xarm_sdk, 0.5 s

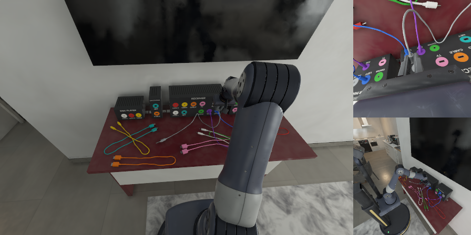R 611 -158 119, 37 -1 -93, 3 100 0, 12. Base. Head -6 46. Camera 22 145 676, 69 -7 -72, -10 -100 0
arm.set_servo_cartesian([610.8, -158.2, 118.6, 180.0, 21.5, 178.2])
arm.set_gripper_position(94)
base.move(0.0, 0.0, 0.0)
head.move(-5.7, 45.7)

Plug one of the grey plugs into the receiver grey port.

arm.set_servo_cartesian([611.8, -157.7, 118.3, 179.9, 21.5, 178.3])
arm.set_gripper_position(0)
